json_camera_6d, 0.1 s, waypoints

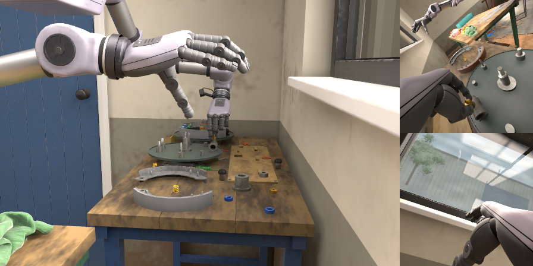R 21 -71 568, 72 62 30, 69 -62 -37, 96, tips 15 -12 123, 26 105 124, 5 106 125, -16 106 122, -40 102 103. L 51 12 1304, 1 98 19, 22 -18 96, 1, tips 14 -35 124, 21 -58 126, 5 -44 63, -12 -42 56, -28 -39 51. Base. Camera 346, 0 -98 -19
{"right": {"position": [0.021, -0.071, 0.568], "rotation": [0.042, -0.477, 0.878, 0.690, -0.622, -0.371], "gripper": 0.096, "thumb": [0.015, -0.012, 0.123], "index": [0.026, 0.105, 0.124], "middle": [0.005, 0.106, 0.125], "ring": [-0.016, 0.106, 0.122], "little": [-0.040, 0.102, 0.103]}, "left": {"position": [0.051, 0.012, 1.304], "rotation": [-0.975, -0.033, 0.220, 0.222, -0.184, 0.957], "gripper": 0.001, "thumb": [0.014, -0.035, 0.124], "index": [0.021, -0.058, 0.126], "middle": [0.005, -0.044, 0.063], "ring": [-0.012, -0.042, 0.056], "little": [-0.028, -0.039, 0.051]}, "base": [0.000, 0.000, 0.000]}

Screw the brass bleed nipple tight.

{"right": {"position": [0.021, -0.072, 0.568], "rotation": [0.040, -0.478, 0.878, 0.696, -0.617, -0.367], "gripper": 0.096, "thumb": [0.015, -0.012, 0.123], "index": [0.026, 0.105, 0.124], "middle": [0.005, 0.106, 0.125], "ring": [-0.016, 0.106, 0.122], "little": [-0.040, 0.102, 0.103]}, "left": {"position": [0.051, 0.013, 1.303], "rotation": [-0.881, -0.090, 0.465, 0.473, -0.164, 0.865], "gripper": 0.000, "thumb": [0.018, -0.055, 0.117], "index": [0.020, -0.039, 0.117], "middle": [0.005, -0.044, 0.063], "ring": [-0.012, -0.042, 0.056], "little": [-0.027, -0.040, 0.051]}, "base": [0.000, 0.000, 0.000]}
